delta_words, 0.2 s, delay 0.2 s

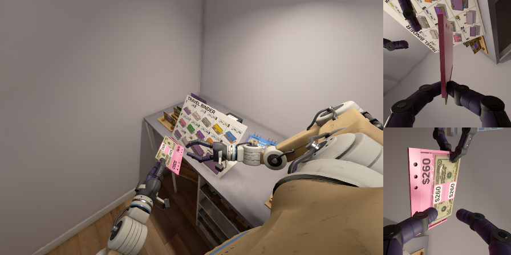R -8 440 394, -97 13 21, -11 -99 12, 24, tips 0 -21 146, 0 20 146. L -118 440 334, 14 9 99, -65 76 3, 0, tips 0 5 144, 0 -8 146. Base. Head -40 39. Camera 670, 0 63 77, 100 0 0

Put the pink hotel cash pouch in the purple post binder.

R left 20 up 8 near 7 tipnear 3 ccw 6 tipright 11 open 1t500500500i500500500 L right 1 tipaway 7 cw 4 tipleft 46t500472480i500541468 B500500500 E501500
